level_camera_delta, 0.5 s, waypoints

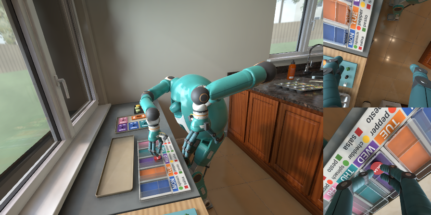R -76 539 748, 0 100 -1, -56 -1 -83, 14, tips 0 -16 145, 12 15 147, -12 15 147. L 137 412 583, 1 100 -1, 92 -1 39, 126, tips 0 83 141, 12 -82 142, -12 -82 142. Base. Camera 604, -3 34 94, 100 9 0

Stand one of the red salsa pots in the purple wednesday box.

R498518500500500500500t500501500i500499500m500500500 L500500500t500500501i500499500m500499500 B500500500
